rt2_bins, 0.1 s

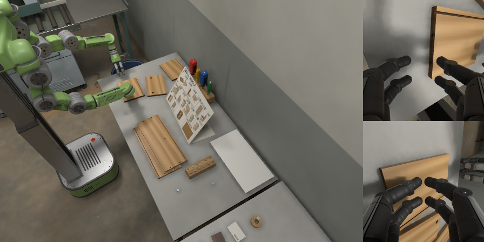R 507 -43 73, 16 65 -74, 17 72 67, 3, tips 18 -9 147, 18 10 146, -18 10 147, -18 -10 147. L 558 163 54, -8 -51 -86, -16 -84 52, 39, tips 18 28 147, 18 -28 147, -18 -28 147, -18 28 147. Base. Camera 168 -1244 1389, 32 47 -82, 83 -56 0

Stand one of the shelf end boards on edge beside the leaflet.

0 132 123 133 128 128 128 250 128 128 128 128 128 128 128 128 128 128 128 128 132 124 127 125 127 134 175 128 128 128 128 128 128 128 128 128 128 128 128 128 128 128
